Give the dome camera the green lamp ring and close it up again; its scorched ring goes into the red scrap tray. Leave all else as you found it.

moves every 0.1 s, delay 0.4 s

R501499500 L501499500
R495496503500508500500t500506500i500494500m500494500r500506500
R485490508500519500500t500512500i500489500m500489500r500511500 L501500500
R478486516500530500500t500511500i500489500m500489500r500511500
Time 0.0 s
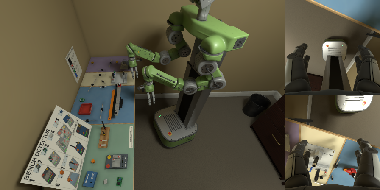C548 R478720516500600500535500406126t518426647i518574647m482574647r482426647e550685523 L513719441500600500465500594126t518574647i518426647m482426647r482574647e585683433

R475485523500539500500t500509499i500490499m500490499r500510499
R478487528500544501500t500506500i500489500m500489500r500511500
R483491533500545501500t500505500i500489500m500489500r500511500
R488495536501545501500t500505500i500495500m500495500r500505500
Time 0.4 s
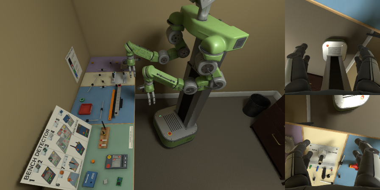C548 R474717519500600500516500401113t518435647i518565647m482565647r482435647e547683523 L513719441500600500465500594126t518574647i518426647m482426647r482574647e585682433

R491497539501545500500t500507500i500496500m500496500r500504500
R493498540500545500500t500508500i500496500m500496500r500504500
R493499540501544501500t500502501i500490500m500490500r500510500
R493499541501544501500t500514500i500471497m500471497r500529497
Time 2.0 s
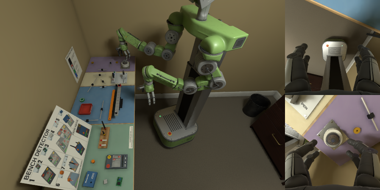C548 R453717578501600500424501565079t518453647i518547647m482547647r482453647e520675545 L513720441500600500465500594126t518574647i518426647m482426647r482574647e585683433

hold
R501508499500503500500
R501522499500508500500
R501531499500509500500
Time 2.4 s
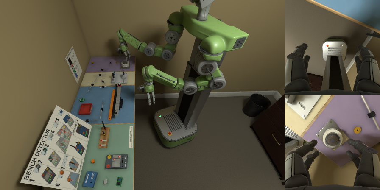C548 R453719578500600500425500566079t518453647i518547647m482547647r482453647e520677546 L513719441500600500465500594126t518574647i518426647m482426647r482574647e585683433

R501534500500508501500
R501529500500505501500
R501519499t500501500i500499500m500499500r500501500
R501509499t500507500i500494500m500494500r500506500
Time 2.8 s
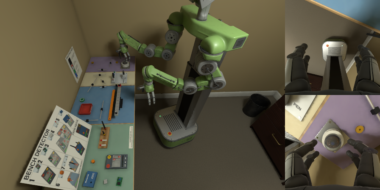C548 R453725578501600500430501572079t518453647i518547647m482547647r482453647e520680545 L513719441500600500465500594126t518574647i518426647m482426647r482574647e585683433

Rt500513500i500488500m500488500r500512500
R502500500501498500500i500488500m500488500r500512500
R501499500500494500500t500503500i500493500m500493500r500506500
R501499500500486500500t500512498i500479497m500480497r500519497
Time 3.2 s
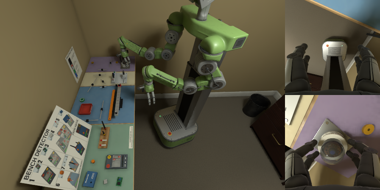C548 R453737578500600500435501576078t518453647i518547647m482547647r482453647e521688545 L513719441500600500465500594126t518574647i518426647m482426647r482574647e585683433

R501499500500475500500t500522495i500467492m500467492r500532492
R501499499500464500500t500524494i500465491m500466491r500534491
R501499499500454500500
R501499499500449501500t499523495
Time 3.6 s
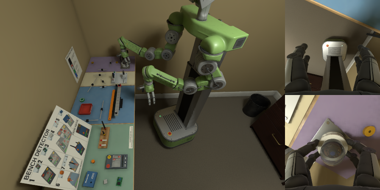C548 R453737578500600500430500571067t519459647i518542647m482542647r482459647e521688545 L513719441500600500465500594126t518574647i518426647m482426647r482574647e585683433

R501499499500448501500
R501498499500447500500
R501498499500447500500
R501499499500448500500
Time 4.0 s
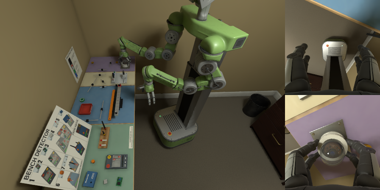C548 R453737578500600500402500521064t519460646i518541646m482540646r482460646e522686545 L513719441500600500465500594126t518574647i518426647m482426647r482574647e585683433

R502499499500448500500
R502498499500447500500
R501498499500447501500
R501499499500448501500
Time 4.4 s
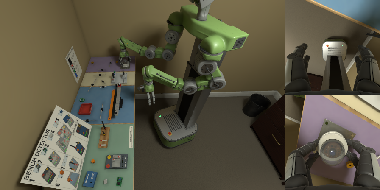C548 R453737578500600500416500445064t519460646i518541646m482540646r482460646e522684545 L512719441500600500465500594126t518574647i518426647m482426647r482574647e585683433

R502498499500448500500
R502498499500447500500
R501499499500448500500
R502499499500448500500
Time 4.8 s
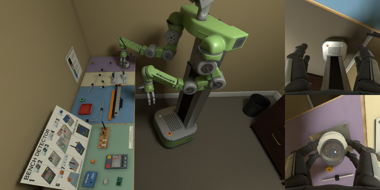C548 R453737578500600500481500402064t519460646i518541646m482540646r482460646e522681544 L512719441500600500465500594126t518574647i518426647m482426647r482574647e585683433

R502498499500447500500
R502499499500448500500
R502499499500448500500
R502499499500448500500
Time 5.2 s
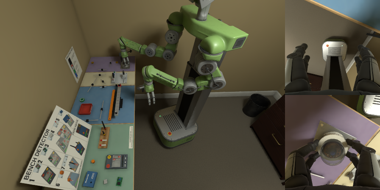C548 R453737578500600500556500417064t519460646i518541646m482540646r482460646e522678544 L513719441500600500465500594126t518574647i518426647m482426647r482574647e585683433

R502499499499447500500
R502498500499447500500e499498501
R502499500500448500500e499503500
R502499499501448500500
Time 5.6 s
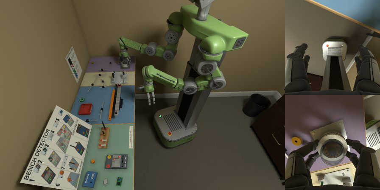C548 R453737578500600500598500481064t519460646i518541646m482540646r482460646e523675544 L512719441500600500465500594126t518574647i518426647m482426647r482574647e585683433

R502498499500448500500e499498500
R502499500500447500500e499502501 Le499499500
R502499500500448500500
R502498500500456500500
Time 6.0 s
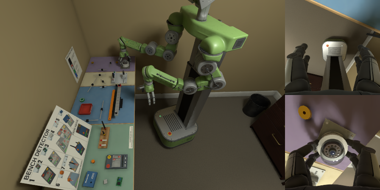C548 R453737578500600500582500557064t519460646i518541646m482540646r482460646e523674544 L512720441500600500465500594126t518574647i518426647m482426647r482574647e585683433

R501499500500469500500
R501499500500483500500
R502499500500493500500
hold
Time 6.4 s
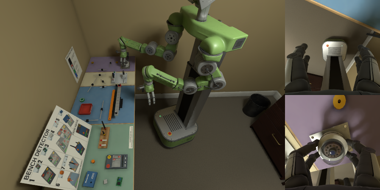C548 R453736578500600500519500598064t519460646i518541646m482540646r482460646e523673544 L513719441500600500465500594126t518574647i518426647m482426647r482574647e585682433

hold
Rt500521496i501468493m501468493r501532493
R501499500500501500500t500510499i500484498m500484498r500516498
R501499500500502500500t499500500i500500501m500500501r500500501
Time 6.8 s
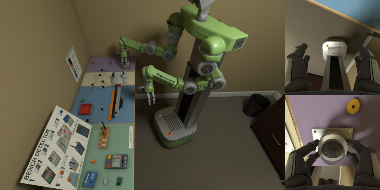C548 R453736578500600500496500600064t519460646i518541646m482540646r482460646e523672544 L513719441500600500465500594126t518574647i518426647m482426647r482574647e585682433

R501499500500503500500t500499500i500501500m500501500r500499500
R501499500500505500500t500499500i500501500m500501500r500499500
R501500499500514500500t500499500i500502500m500502500r500499500
R501499499500524500500t500498500i500503500m500503500r500498500
R501499499500537500500t500497500i500503500r500497500
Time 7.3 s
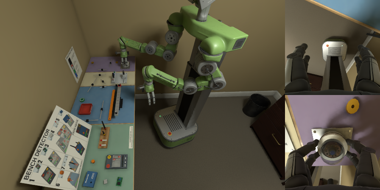C548 R453736578500600500498500600068t519458646i518542647m482542647r482458647e523672544 L513719441500600500465500594126t518574647i518426647m482426647r482574647e585682433

R501499500501547500500t500498500
R502499500500551500500r500499500
R501499499500552500500
R501499499500553500500
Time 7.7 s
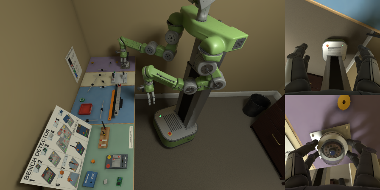C548 R453736578500600500525500597073t519456646i518544647m482544647r482456647e522673544 L513719441500600500465500594126t518574647i518426647m482426647r482574647e585682433

R501499499500553500500
R501499500500552500500
R501499500501552500500
R501499499500552500500
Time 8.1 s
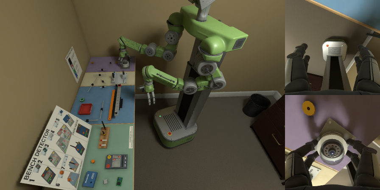C548 R453736578500600500580500560075t519455646i518546647m482545647r482455647e522677544 L513719441500600500465500594126t518574647i518426647m482426647r482574647e585682433

R501499499500552500500
R501498500500553500500
R501499500500553500500
R501499500500552500500e499503500
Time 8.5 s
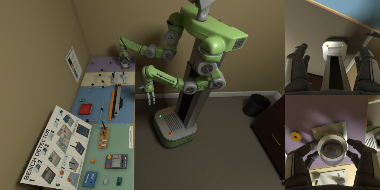C548 R453737578500600500597500475075t519455646i518546647m482545647r482455647e522681545 L513719441500600500465500594126t518574647i518426647m482426647r482574647e585682433

R501499499500552500500
R501499499500552500500
R501499499500552500500
R501499499500553500500
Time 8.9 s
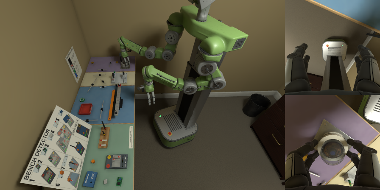C548 R453737578500600500550500414075t519455646i518546647m482545647r482455647e522685545 L513719441500600500465500594126t518574647i518426647m482426647r482574647e585682433

R502499500500553500500
R501499500500552500500
R501499500500552500500
R501499499500552500500
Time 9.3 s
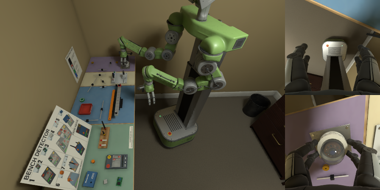C548 R453736578500600500474500403075t519455646i518546647m482545647r482455647e521687545 L513719441500600500465500594126t518574647i518426647m482426647r482574647e585682433

R501498499500550500500t500503500i500498500m500497500r500503500
R501499499500536500500t500509500i500492500m500492500r500508500
R501499500500520500500t500512500i500488500m500488500r500512500
R501499500500505500500t500503500i500495500m500494500r500505500
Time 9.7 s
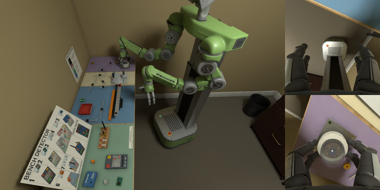C548 R453737578500600500418500442075t519455646i518546647m482545647r482455647e521690545 L513719441500600500465500594126t518574647i518426647m482426647r482574647e585682433

R501499500500494501500t500512498i500482497m500481497r500518497
R501499499500482501500t499522496i500469493m500468493r500531493
R501499499500471500500t499525494i500466491m500464490r500534491
R501498500500460500500t499524495m500465491
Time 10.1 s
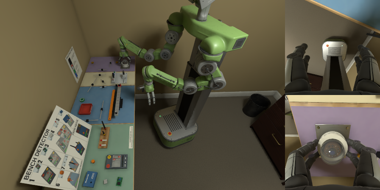C548 R453736578500600500400500494068t519458647i518542647m482542647r482458647e520692545 L513719441500600500465500594126t518574647i518426647m482426647r482574647e585682433

R501498500500452500500i500467492
R501498499500450500500r500533492
R501498499500449501500
R501498500500449501500e502490499
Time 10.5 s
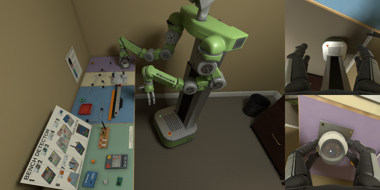C548 R453737578500600500407500462065t519459646i518541646m482541646r482460646e520692545 L513719441500600500465500594126t518574647i518426647m482426647r482574647e585682433

R502498500500449500500
R501498499500449500500
R501498499500449500500
R502498500500449501500
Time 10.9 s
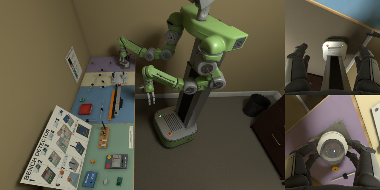C548 R453736578500600500459500409065t519459646i518541646m482541646r482460646e521689545 L513720441500600500465500594126t518574647i518426647m482426647r482574647e585682433

R502498500500449501500
R501498500500449500500
R501498500500449500500
R502497500500448500500
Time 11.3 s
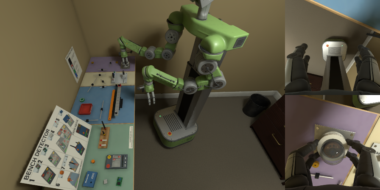C548 R453736578500600500534500406065t519459646i518541646m482541646r482460646e521685545 L512719441500600500465500594126t518574647i518426647m482426647r482574647e585682433

R502497500500449500500
R501497500500449500500
R501496500500449500500
R502496500500449500500
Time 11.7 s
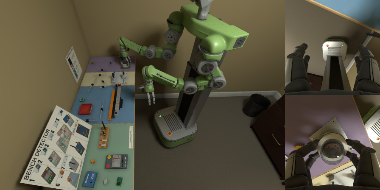C548 R453736578500600500590500456065t519459646i518541646m482541646r482460646e522683545 L513719441500600500465500594126t518574647i518426647m482426647r482574647e585682433

R501496500500449500500
R501496500500449500500
R501496500500449500500
R501496500500449500500
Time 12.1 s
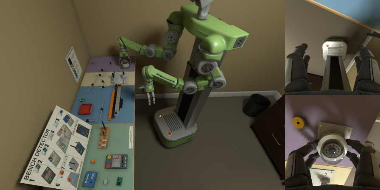C548 R453736578500600500595500531065t519459646i518541646m482541647r482460646e522679544 L512719441500600500465500594126t518574647i518426647m482426647r482574647e585682433

R502498499500451500500
R501499499500462500500
R501500499500475500500
R501499500500487500500
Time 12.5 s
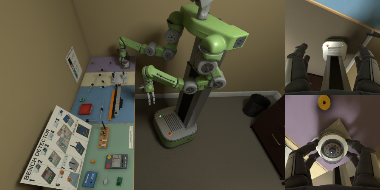C548 R453735578500600500547500589065t519459646i518541646m482541646r482460646e522676544 L513719441500600500465500594126t518574647i518426647m482426647r482574647e585682433

hold
hold
hold
hold
